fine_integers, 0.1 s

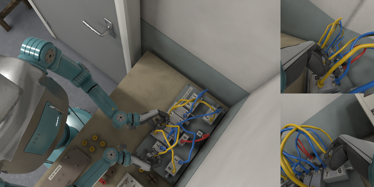R 586 83 104, 56 77 -30, 81 -59 0, 0, tips 18 40 106, 19 55 108, 6 45 63. L 578 210 93, 92 -23 -31, -25 -97 0, 0, tips 18 -40 106, 19 -56 108, 6 -45 63. Base. Camera 544 -9 1406, -10 24 -97, 94 35 -1
58590,8328,10362,-19329,-9838,-14223,0,1772,3953,10622,1869,5480,10810,641,4486,6268,57793,21006,9295,24090,-3050,17574,0,1765,-3982,10612,1856,-5555,10829,632,-4477,6279,0,0,0

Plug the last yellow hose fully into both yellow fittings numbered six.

58745,8253,9967,-19318,-9842,-14239,0,2212,6614,8358,2595,2765,8405,639,4490,6263,57764,21040,9073,24087,-3040,17552,0,2305,-6709,8276,2541,-2860,8482,630,-4521,6304,-7,3,0
